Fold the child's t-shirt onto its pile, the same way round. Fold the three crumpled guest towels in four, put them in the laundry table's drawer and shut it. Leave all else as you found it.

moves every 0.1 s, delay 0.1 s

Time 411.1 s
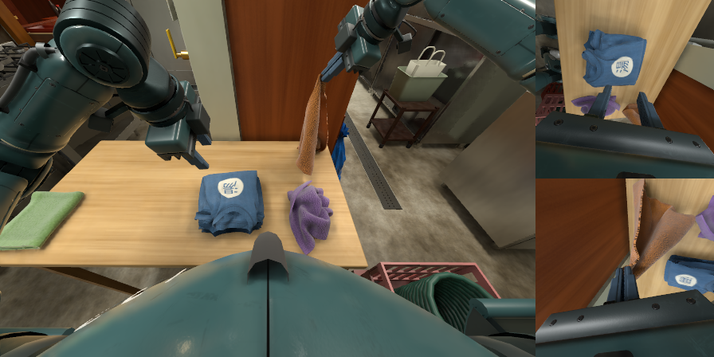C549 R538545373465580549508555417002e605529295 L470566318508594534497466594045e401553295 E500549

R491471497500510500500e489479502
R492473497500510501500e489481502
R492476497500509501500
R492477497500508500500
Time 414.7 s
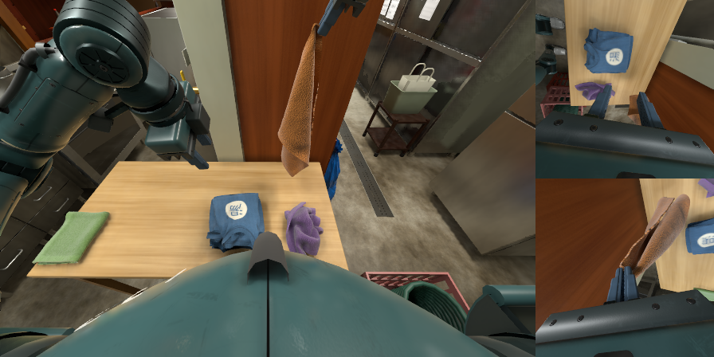C549 R532523370478579557486556418002e595514296 L470566318508594534497466594045e401553295 E500549

hold
hold
hold
hold
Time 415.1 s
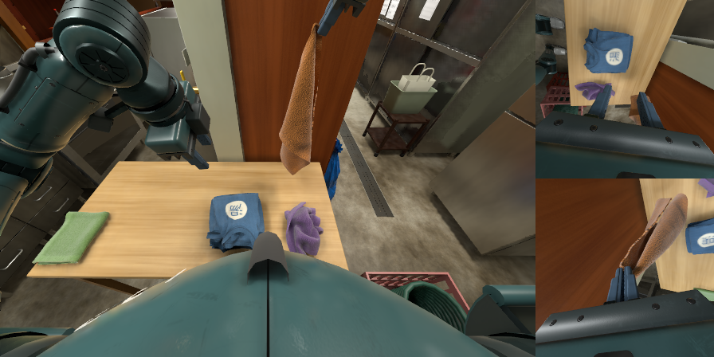C549 R532523370478579557486556418002e595514296 L470566318508594534497466594045e401553295 E500549

hold
hold
hold
hold
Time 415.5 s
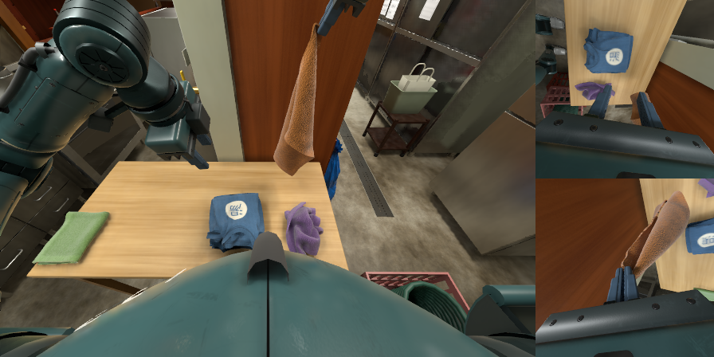C549 R532523370478579557486556418002e595514296 L470566318509594534497466594045e401553295 E500549

hold
hold
hold
hold
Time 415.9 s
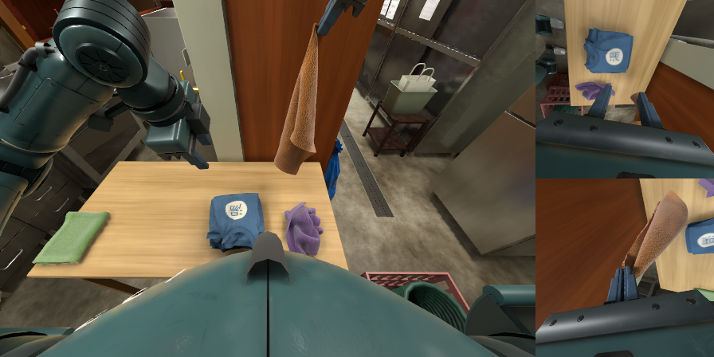C549 R532523370478579557486556418002e595514296 L470566318509594534497466594045e401553295 E500549

hold
hold
hold
hold
